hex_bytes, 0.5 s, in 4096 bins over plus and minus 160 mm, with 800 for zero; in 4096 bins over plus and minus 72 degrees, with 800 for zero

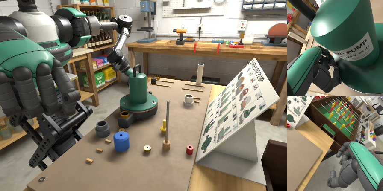R -145 129 203, 0 100 0, 94 0 -34, 25, tips 16 19 106, 16 74 108, 6 43 74, -10 40 66, -21 39 60. L -40 362 786, 0 100 2, -100 0 0, 5, tips 18 -32 107, 19 -60 108, 7 -44 68, -10 -41 60, -22 -41 54. Base. Camera 1254, -1 43 90, 100 3 0

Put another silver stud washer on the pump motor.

8027FF7FA800800800BE480080080080080080080080080080080080080080080080180A821800800800E567FF8528117F379381280080081280080080C7FF80080D800800800
